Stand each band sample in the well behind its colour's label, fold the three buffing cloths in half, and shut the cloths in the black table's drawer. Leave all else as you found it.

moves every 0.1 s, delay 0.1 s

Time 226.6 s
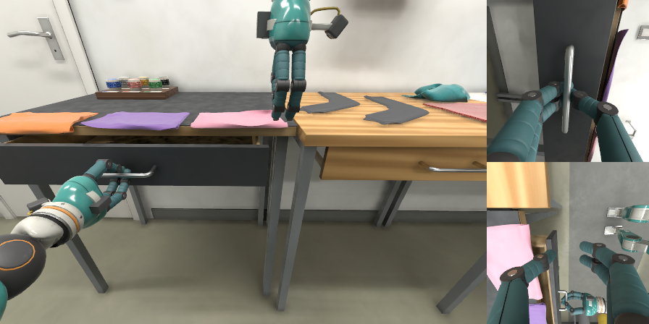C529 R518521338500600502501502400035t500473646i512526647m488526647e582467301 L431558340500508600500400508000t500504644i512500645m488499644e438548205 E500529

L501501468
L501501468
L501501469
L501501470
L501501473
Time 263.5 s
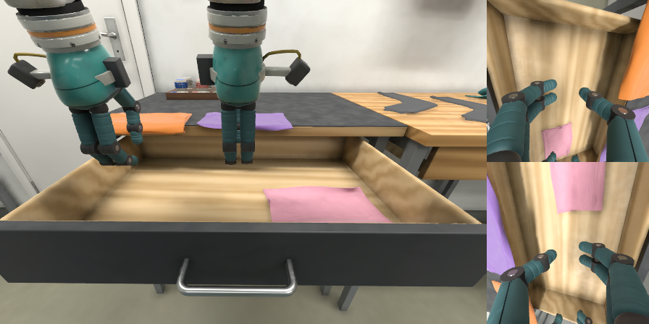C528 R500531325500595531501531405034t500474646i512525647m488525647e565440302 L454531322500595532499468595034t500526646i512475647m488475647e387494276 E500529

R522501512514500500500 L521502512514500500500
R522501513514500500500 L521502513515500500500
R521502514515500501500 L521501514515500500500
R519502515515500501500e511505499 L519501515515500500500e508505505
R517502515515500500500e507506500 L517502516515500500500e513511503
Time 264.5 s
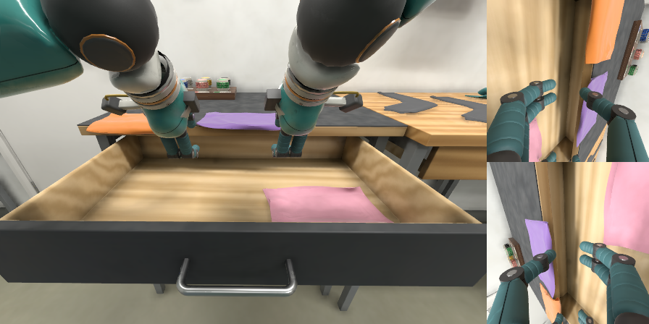C528 R521532342499566576501576434036t500473646i512526647m488526647e578447302 L473533340499566575499425566035t500527646i512474647m488474647e401505281 E500529

R508506518512500500500e498513502 L508505518512500500500
R505504513509500500500e489501503 L505504513508500500500
R503502508505500500500e484491503 L503502508505500500500
R501502504e488492502 L501502503
Re496497500 L501498502
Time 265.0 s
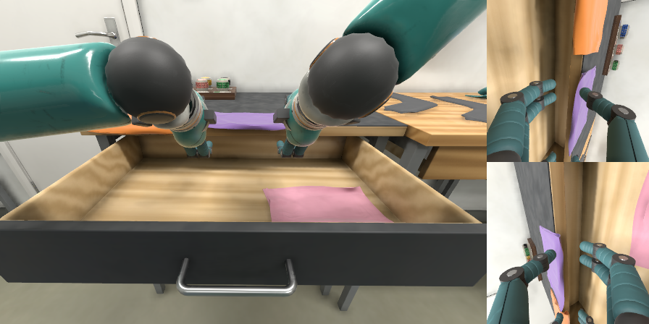C528 R525534350499551586501586449036t500473646i512526647m488526647e575450303 L477535349498551586500414551035t500527646i512474647m488474647e405508282 E500529

hold
L500501500
R500501499
hold
hold
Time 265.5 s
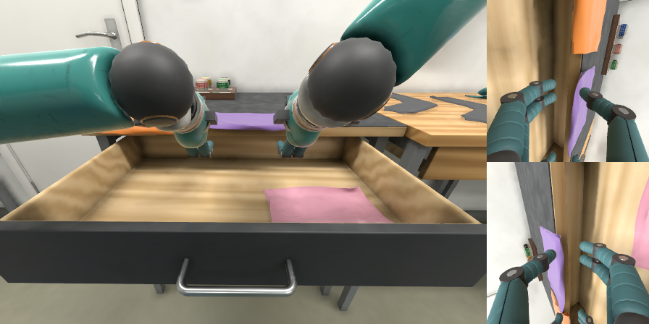C528 R525534350499550586501586450036t500473646i512526647m488526647e574450303 L477535349499550587500413550035t500527646i512474647m488474647e406508282 E500529

hold
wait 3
R500500503501501500500 L500500503
R500500507 L500500506500500499500
R500500510 L500499510
R500500513 L500499512
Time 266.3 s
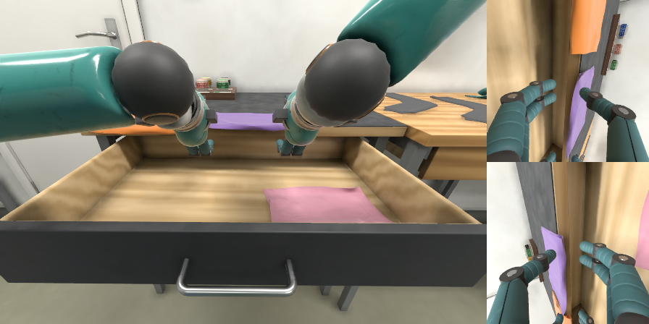C528 R525534352499550587501587450036t500473646i512526647m488526647e574450303 L477535351499550587499413550035t500527646i512474647m488474647e406508282 E500529

R500500516 L500499515
R500500517e499498500 L500500516
R500499515e498497500 L500499514
R500499512e499498500 L500499512
R500500509 L500500509
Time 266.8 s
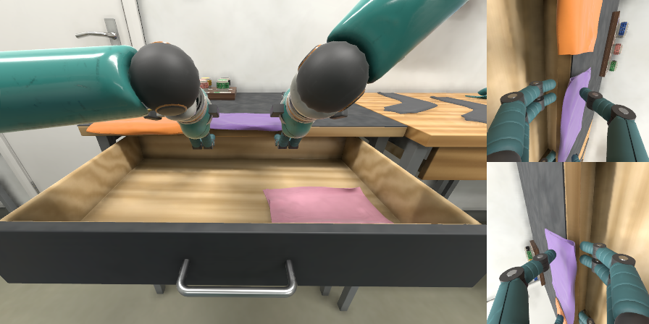C528 R525534361499550587501587450036t500473646i512526647m488526647e573450303 L477534359499550587499413550035t500527646i512474647m488474647e407506284 E500529

R500500506t500501500i500499500m500499500 L500500506t500499500i500501500m500501500
R500500503t500505499i500496499m500496499 Lt500495499i500504499m500504499
R500500500t500504500i500496500m500496500 L500499500t500496500i500504500m500504500
R500499499t500506499i500495499m500495499 L500499499t500493498i500505499m500505499
R500499499 L500499499t500487495i500511497m500511497
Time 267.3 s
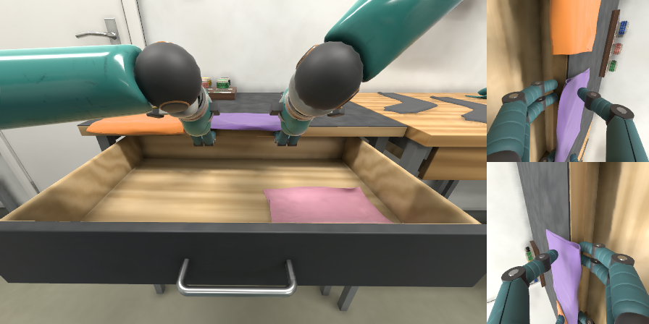C528 R525534363499550587501587450029t500477645i512524647m488523647e573450303 L477534361499550587499413550028t500523645i512477647m488478647e408505285 E500529

L500500499t500498500i500502500m500502500
R500500499t500501499 L500500499t500493498i500506498m500506498
R500500498 L500500498t500503503i500500502m500499502
Rt500503499i500496499m500496499 Lt500498500i500503500m500502500
R500499499t500504499i500495499 L500500499t500490497i500509498m500509498
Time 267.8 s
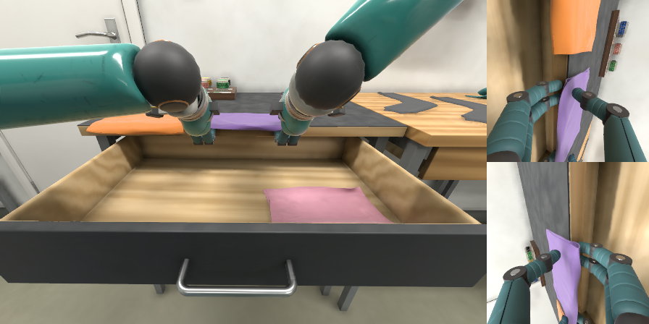C528 R525534362499550587501587450022t500481644i512520646m488520646e574450303 L477534360499550587499413550015t500516644i512483646m488484646e408505284 E500529

R500499499t500501502i500497501m500497501 L500499499t500498501i500504500m500504500
Rt500501502i500498501m500498501 Lt500501501i500500501m500500501
R500500499t500501502i500498501m500498501 L500500499t500495499i500505499m500505499
Rt500504500i500496500m500496500 L500500499t500482491i500515494m500514494
R501500499t500505500i500495500m500496500 L500500498t500478488i500518492m500517492
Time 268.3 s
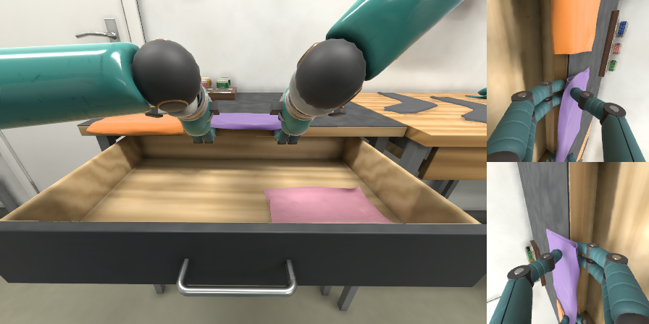C528 R525533361499550587501587450016t500483646i512516646m488516646e574450303 L477534360499550587499413550002t500510643i512490645m488490645e407505284 E500529

R501499498t500505500i500495500m500496500 Lt500479488i500517492m500517492
Rt500505500i500495500m500496500
Rt500505500i500495500m500496500 L499500499
Rt500505500i500495500m500495500 Li500516492
Rt500505500i500500501m500495500 Lm500516492
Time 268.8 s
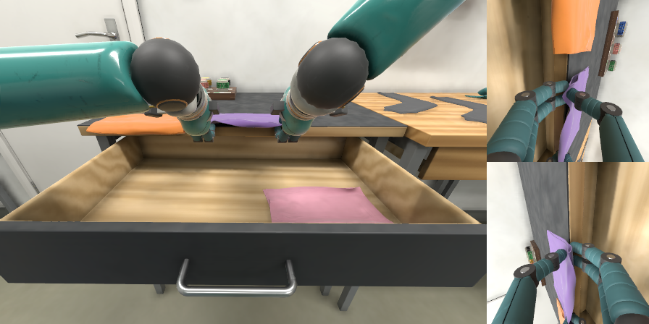C528 R525533361499550587501587450003t500491646i512510647m488510646e574449303 L477533359499550587499413550000t500506642i512493644m488493644e407505284 E500529

Rt500505500i500501500m500495500 L500501500
Rt500506500m500495500
Rt500505498i500496499m500497499
Rt500508496i500492497m500494497
Ri500491497m500493497
hold
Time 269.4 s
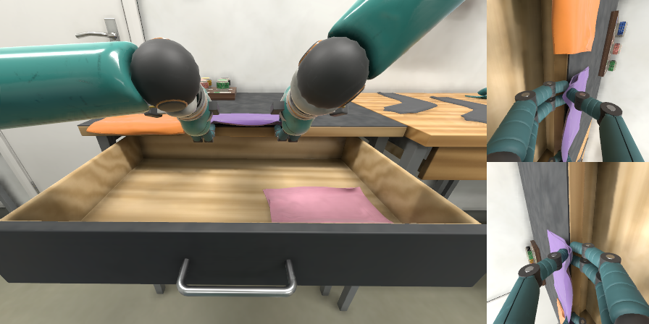C528 R525533361499550587501587450000t500493647i512510647m488508647e574449303 L477534359499550587499413550000t500506642i512493644m488493644e407505284 E500529

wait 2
R500500499 L500500500
L500499500
R499499498 L500499499
Rt500509496i500494498 L500499499
R499499498 L500499499
Rt500510496i500493498
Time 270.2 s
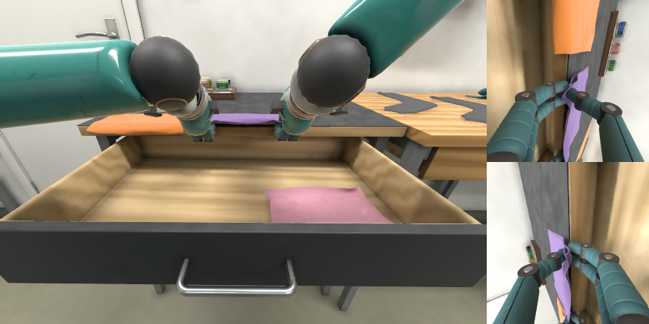C528 R525533360499549587501587451000t500493646i512508647m488507647e574449303 L477533359499550587499413550000t500506642i512494644m488493644e407505284 E500529

Rt500511495i500493497m500492497 L501499500
Rt500512495i500492497
Rt500512494m500491496
Rt500513494i500491496m500490496
Rt500514493i500490496
Rt500515493m500489496
Rt500516492i500489495m500489495
Rm500488495
R500499500t500517491i500488495m500487494 L500499500
R500496499499500500500t500518491 L500496499499500500500
R499492498498500500500t500519490i500487494m500486493 L501492498498501501500
R499487498497499500500e503483496 L501487497497501501500
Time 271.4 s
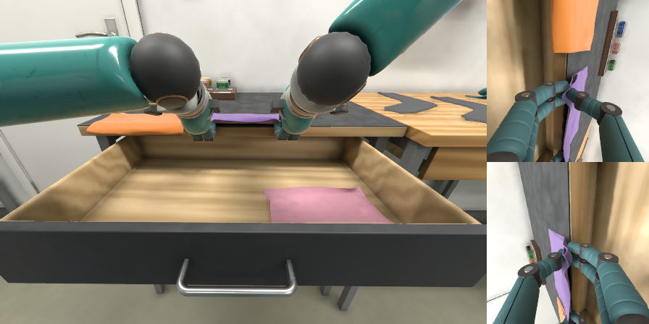C528 R525532360499550587501587450000t500493646i512507647m488507647e574448302 L478532359499550586499414550000t500505642i512494644m488493644e407505285 E500529

R499483496495499500500t500520489i500486493m500485493e503478495 L500483496496500500500e500492506
R500481494494500500500i500485493e505477493 L500481494495500500500e500492507
R501482491493500500500t500521488m500484492e506479492 L500482491494500501500e499497504
R500477492494500500500t500522487i500484492e506475491 L500477492494500500500e501486507
R501482489494500499500t500523487i500483492m500483492e506478491 L500483489493500500500
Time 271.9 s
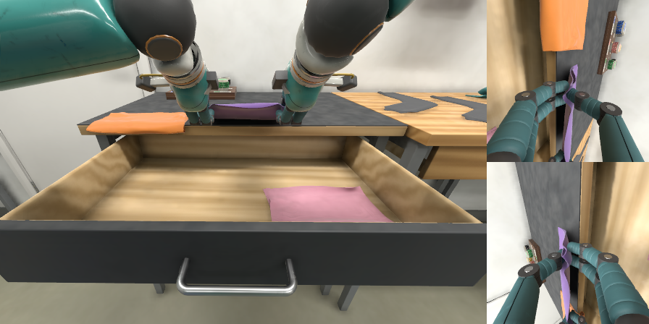C528 R524522357499558582500582442000t500494646i512507646m488507647e577437299 L478523356499557582500418557000t500505642i512494644m488493644e407500287 E500529

R501482489494500499500t500523486m500482491e504480491 L500482489493499500500
R500483487493500500500t500524486e505479490 L500483488493499500500
R500483486492500500500t500525485i500482491m500481490 L500483487493500500500
R500486485491500499500i500481491 L499486485492500500500
R499487484491500499500t500526484i500480490m500480490 L498487484490500500500
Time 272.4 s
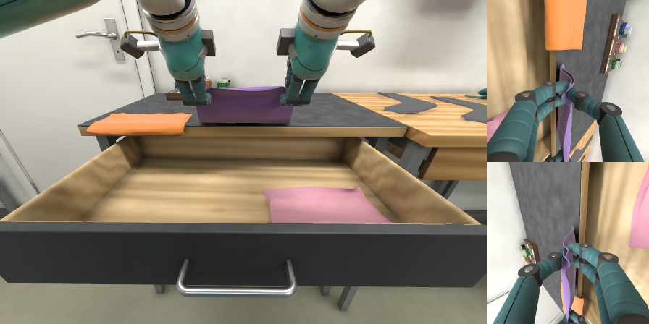C529 R525514350499568574500574432000t500494646i512507646m488506647e580426294 L479514349499567574500426567000t500505642i512494644m488493644e409494291 E500529

R499497485490500500500t500527483m500479489 L498496485490500500500
R499509490490500500500 L498509489490500500500
R499517495491500499500t500528482i500479489m500478488e495502503 L498518495491500500500m500517492
R498521498493500499500t500529481i500478488e492507506 L498521499494500500500
R498521502496500500500m500477488e494512508 L499521502496500500500
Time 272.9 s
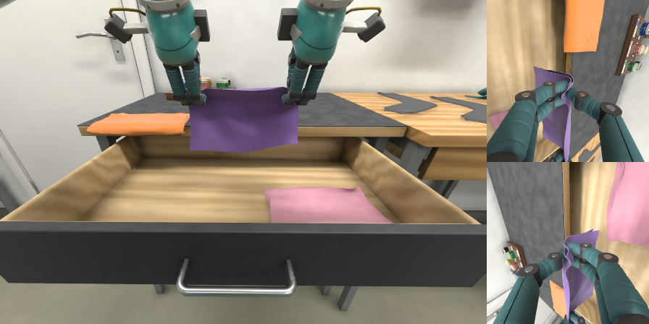C528 R523515343499580561501561420000t500494646i512507646m488506647e580422292 L477515342500579561499439579000t500505642i512494644m488493644e408493292 E500529

R499521504497500500500e494512508 L499521504496500500500
R499518506497500500500 L500518506497500500500
R500517506497500500500 L500517506497500500500
R499512506 L500512506
R500507504499500500500 L499508504499500500500
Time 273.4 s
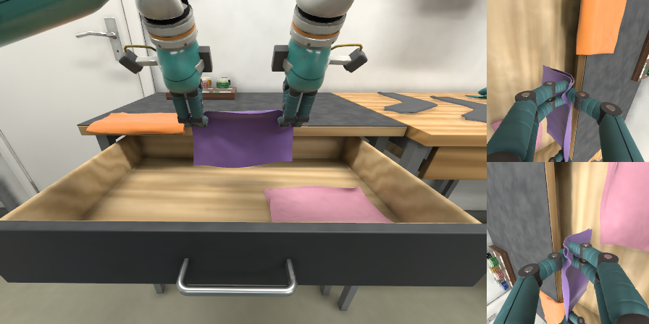C528 R523525345499584555501555416000t500494646i512507646m488506647e577428296 L477525344500583555499445583000t500505642i512494644m488493644e409497290 E500529

R500503502 L499503503
L500501501
hold
hold
hold
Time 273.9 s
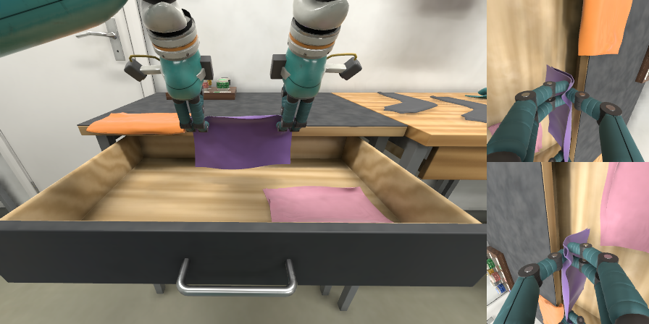C528 R523527347499584554501554416000t500494646i512507646m488506647e576430297 L477528345500584554499446584000t500505642i512494644m488493644e409497290 E500529

hold
hold
hold
hold
hold
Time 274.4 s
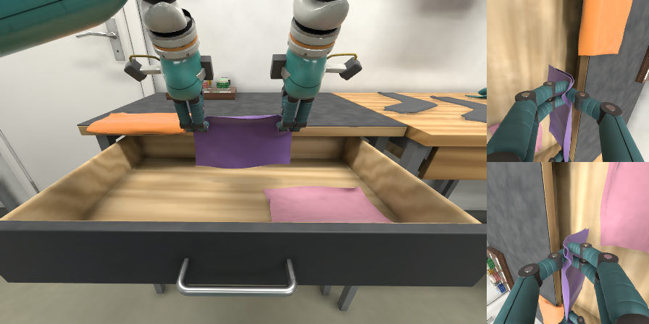C528 R523527347499584554501554416000t500494646i512507646m488506647e576430297 L477528345500584554499446584000t500505642i512494644m488493644e409497290 E500529

hold
hold
hold
hold
hold
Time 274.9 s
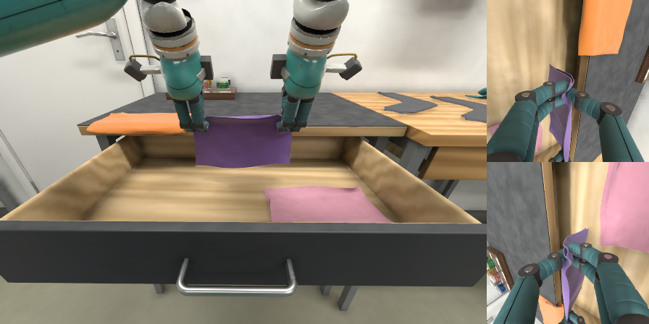C528 R523527347499584554501554416000t500494646i512507646m488506647e576430297 L477528345500584554499446584000t500505642i512494644m488493644e409497290 E500529

hold
hold
hold
hold
R500501502 L500501501
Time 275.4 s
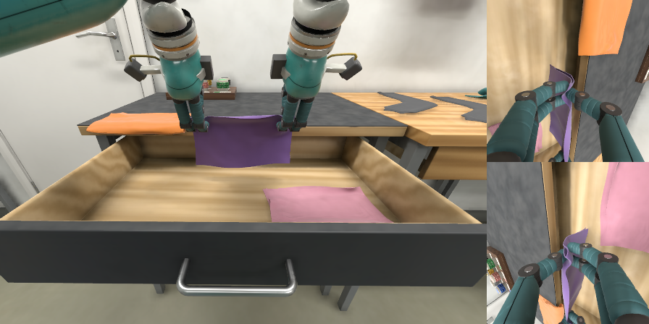C528 R523527347499584554501554416000t500494646i512507646m488506647e576430297 L477528345500584554499446584000t500505642i512494644m488493644e409497290 E500529

R500503503 L500503503
R500505505 L500506504
R499507507499500500500 L500509505499500500500
R499510507 L500511505
R499513506 L500513503499500500500
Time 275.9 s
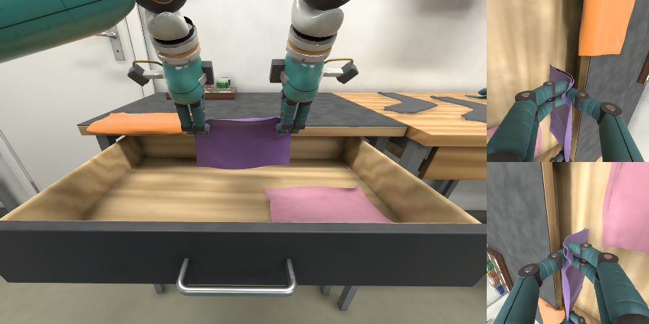C528 R523529349499584554501554416000t500494646i512507646m488506647e575432298 L477530347499584554499446584000t500505642i512494644m488493644e409498290 E500529

R500514502499500501500e495508504 L500514500498500500500
R500514499498500501500 L500515497498500500500
R500513496498500500500 L500514494498500500500
R500513493 L500514492
R500511491499500500500 L500511491499500500500
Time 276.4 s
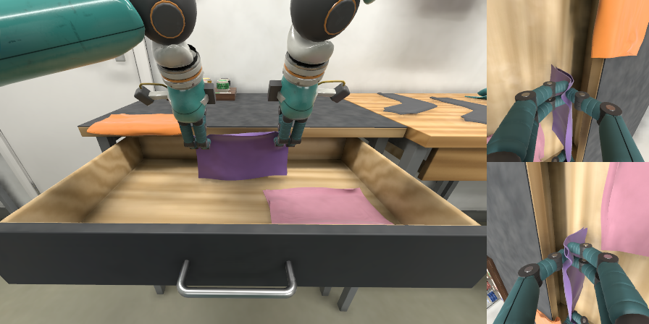C529 R524538349499586551500551414000t500494646i512507646m488506647e574438300 L477539347499586551499449586000t500505642i512494644m488493644e410502288 E500529

R500511490498500500500 L500511490498500500500
R500510490498500500500 L500510490
R500511490498500500500 L500510490498500500500
R500511490498500500500 L500510490498500500500
R500510490498500500500 L500510489498500500500e500509496
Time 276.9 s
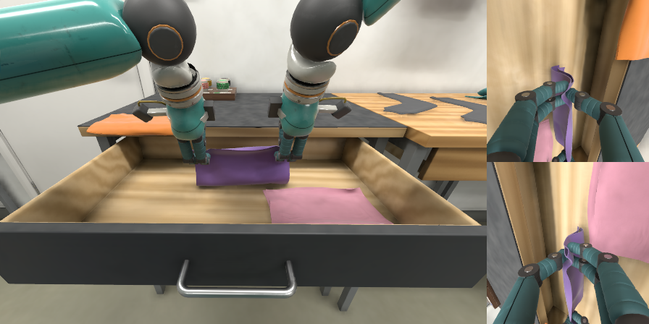C529 R524543344499587549500549413000t500494646i512507646m488506647e574441301 L477544342499587549499451587000t500505642i512494644m488493644e409504286 E500529

R501510489498500500500e499502501 L500511489497500500500
R501510489498500500500 L500510489497500500500
R500509490498500500500 L500509490498500500500
R500511489497500500500 L500511489497500500500
R500510489497500500500 L500510489497500500500
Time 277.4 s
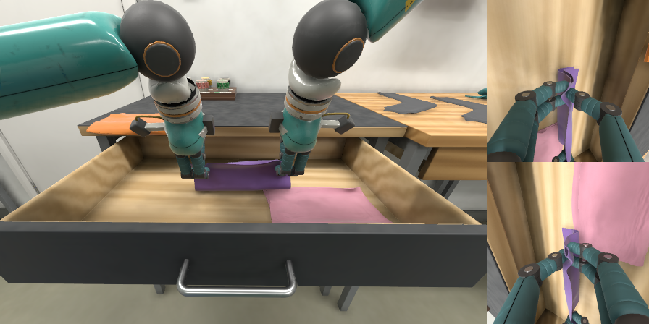C529 R524549338499589545500545411000t500494646i512507646m488506647e574444302 L478550335499590544499456590000t500505642i512494644m488493644e408508283 E500529

R500510489497500500500 L500510489498500500500
R500509489497500500500 L500510490498500500500
R500508488497500500500 L500510490497500500500
R500508488497500500500 L500510489497500500500
R501509488497500500500e498502501 L500510489497500500500
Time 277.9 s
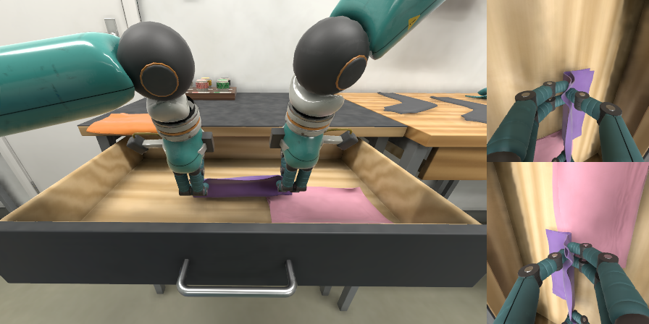C528 R523554332499591540500541409000t500494646i512507646m488506647e573446302 L477555329499591540499460591000t500505642i512494644m488493644e407510281 E500529

R501509488497500500500 L500510489497500500500
R500508489498500499500 L500509489497500500500
R500507489498500499500 L500508489
R500506490498500500500 L500506491498500500500
R500504493498500500500 L500504493i500516492
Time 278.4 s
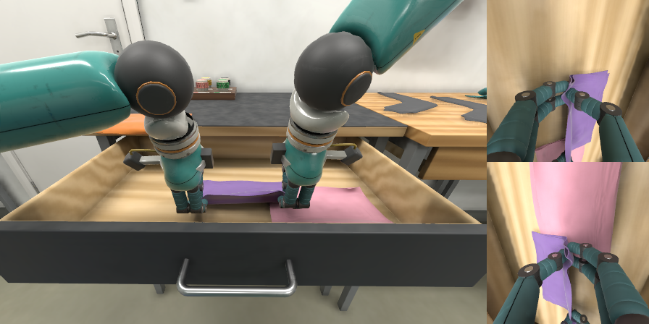C528 R523558326500593536501536407000t500494646i512507646m488506647e572449303 L477560323499593536499464593000t500505642i512494644m488493644e407513278 E500529

R500502497 L500502496499500500500
R500501499 L500501498
hold
hold
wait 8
R500500498 L500500499
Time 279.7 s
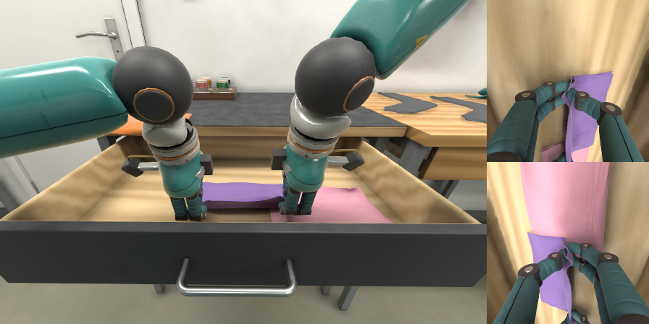C528 R523560324500594535501535406000t500494646i512507646m488506647e572450303 L477561321499594534499466594000t500505642i512494644m488493644e407513278 E500529

R500499497t500525485i500481491m500481490 L500499497t500483490i500514493m500515493
R500499496t500510494i500493496m500493496 L500499496t500488494i500510496m500510496
R500499496t500499498i500500499m500501499 L500499497t500502500i500499500m500499500
R500498496t500489500i500509500m500510500 L500499497t500511503i500491502m500492502
R500497497t500493500i500504501m500506500 L500498496t500512503i500490502m500490502
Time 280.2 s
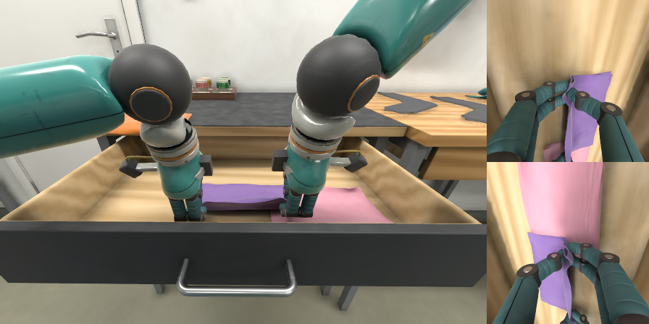C528 R523559322500594535501535406000t500493645i512508646m488507646e573450303 L477561320499594534499466594000t500507642i512493644m488493645e406514278 E500529

R500497497t500487501i500511501m500512501 L500497496t500513503i500488502m500489502
R501496497t500495500i500504500m500505500 L500496497t500507502i500493501m500493501
R501494497t500495500i500506500m500506500 L500494497
R500493497t500498500 L500493498t500501500
R500491499e500490498 L500491499
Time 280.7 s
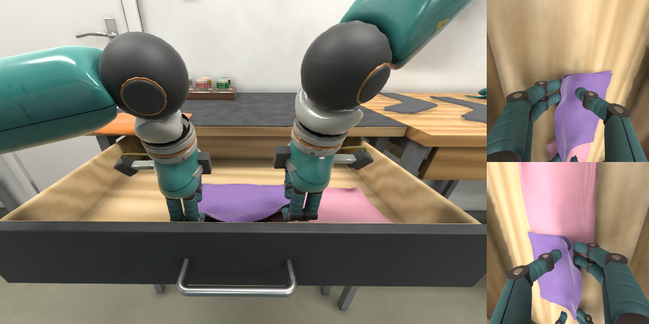C528 R523557320500594535501535406019t500481645i512517647m488518646e573448303 L477559318499594534499466594022t500520646i512481647m488481647e406513278 E500529

R500489500t500498500i500502500m500502500e500488498 L499489500t500501500i500499500m500499500e501498502
R500486501e501486497 L500486501t500501500
R500485501t500497500i500503500m500503500 L500484501t500503500i500497500m500497500
R497477505 L498477505
R495478505t500496500i500504500m500504500 L494477505t500504500i500496500m500496500
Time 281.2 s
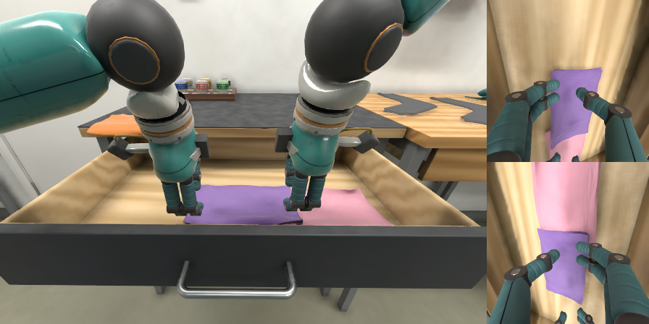C529 R524550321500594535500535406026t500478646i512521647m488521646e575443301 L478552319500594535499465594025t500522646i512479647m488479647e407511280 E500529

R491473508e496479494 L490473508e498493505
R487472510t500496500i500504500m500504500e492478494 L487472510t500504500i500496500m500496500e488475512
R482473510e489481495 L482473510e481468512
R479475510t500496500i500504500m500504500e487486497 L479474511t500504500i500496500m500496500
R481480509e489490498 L481480509
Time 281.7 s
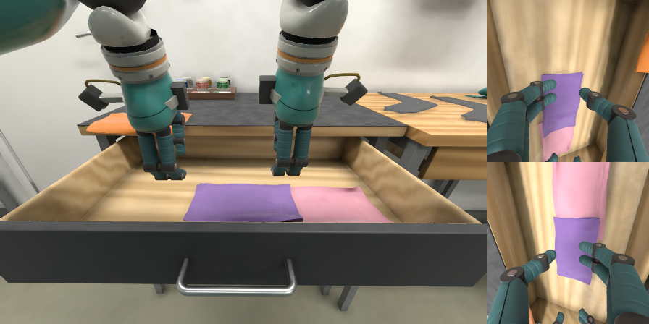C528 R515533326499594535500535406036t500473646i512526647m488526647e570430298 L468535323499594534499466594036t500527646i512474647m488474647e399498284 E500529

R485485507500499500500e490492498 L485485508
R493493504 L491493504
R497496502500500500500
R500500500
hold
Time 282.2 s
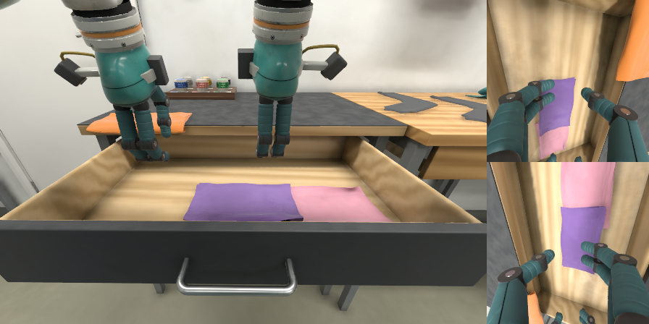C528 R510529328499594534501534406040t500471646i512528647m488528647e567428298 L464531325500594534499466594040t500529646i512472647m488472647e396495283 E500529

hold
L500500500
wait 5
R496500501502500500500t500498500i500502500m500502500 L496500501501500500500t500502500i500498500m500498500
R490500502504500500500 L489500502503500500500
R480501504507500500500 L479500504507500500500
R472501506510500500500 L471500507511500500500
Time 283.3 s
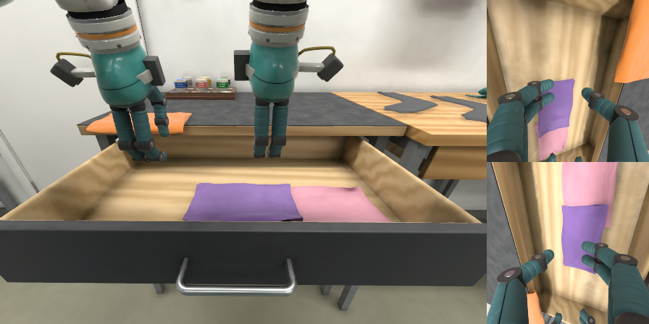C528 R508529328499593537501537407043t500470646i512529647m488529647e565428298 L462531326499593536499464593042t500530646i512471647m488471647e394495282 E500529

R465502508512500500500 L464500510513500500500
R462502510514500500500e457507501 L460500511514500500500
R460502512515500500500 L458501513515500500500
R460502513515500500500 L458501514515500500500
R461504514515500501500 L459502515515500500500
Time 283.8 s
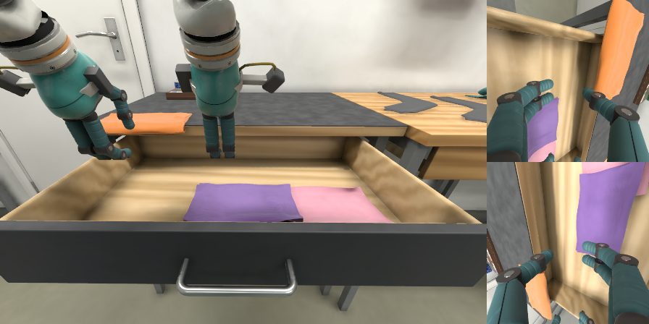C528 R490529334500582557501557418044t500469646i512530647m488530647e545432299 L443531332499582557499443582043t500531646i512470647m488470647e376490266 E500529

R461504515515499501500e459518494 L459502516515500500500
R462507516514500500500 L460504518514500500500
R464509518514500500500 L462507519513500500500
R472510521512500501500 L470509521512500500500
R479510522510500501500 L477509522510500500500
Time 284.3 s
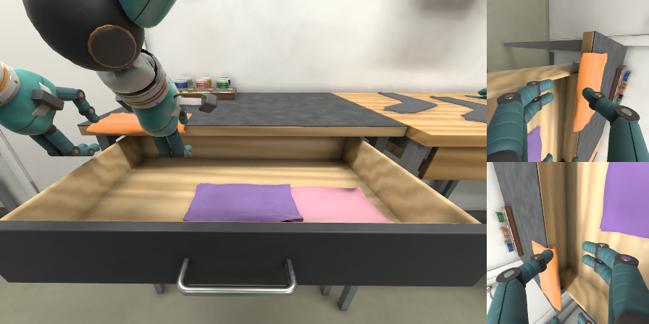C528 R468532345500562578501578438044t500469646i512530647m488530647e521448295 L419533342499562578500422562043t500531646i512470647m488470647e365483247 E500529

R487508517507500500500 L486507517507500500500
R494505511504499500500 L494505511504499500500
R498502505 L498503505
R500501501 L500501502501500500500
hold
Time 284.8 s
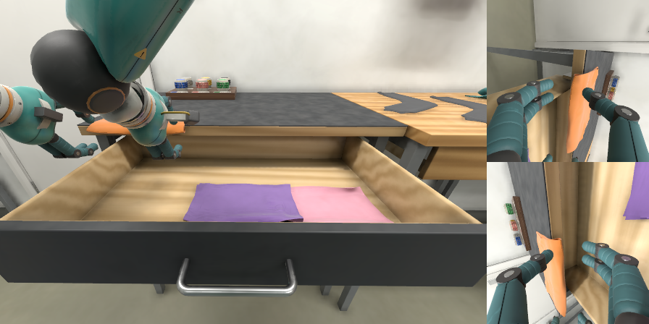C528 R463535352499555584501584445044t500469646i512530647m488530647e517454294 L414535349498555584499416555043t500531646i512470647m488470647e366487246 E500529

hold
hold
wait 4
R500500504 L500500503
R499500507500501500500 L500499506500500499500
R499500511 L500500510
